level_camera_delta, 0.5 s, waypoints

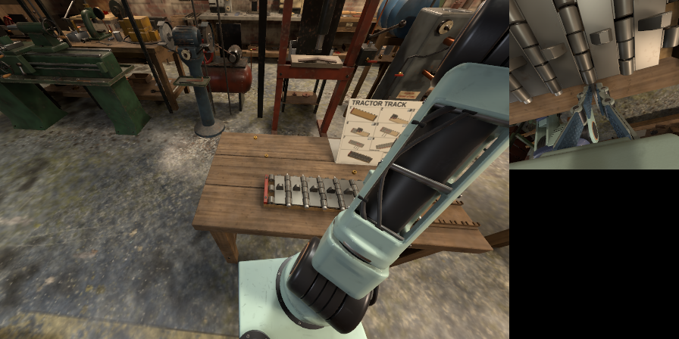R 409 590 278, -2 98 -20, 100 0 -9, 12. Base. Camera 640, 0 77 64, 100 0 0

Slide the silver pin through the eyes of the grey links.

R500500480501499501515 B500500500
